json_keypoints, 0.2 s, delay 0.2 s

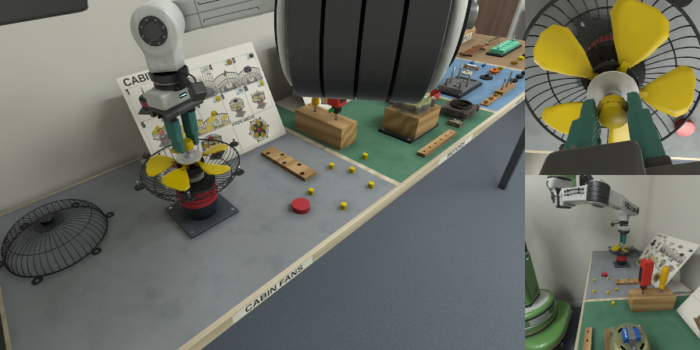R 749 -15 193, 0 0 -100, 26 -97 0, 28. Base. Camera 175 215 531, 65 -48 -59, -63 -78 -7
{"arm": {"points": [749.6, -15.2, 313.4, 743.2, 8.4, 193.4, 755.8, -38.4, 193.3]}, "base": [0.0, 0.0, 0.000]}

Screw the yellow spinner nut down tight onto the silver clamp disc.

{"arm": {"points": [750.1, -15.5, 304.7, 754.3, 4.0, 184.7, 745.7, -34.4, 184.6]}}
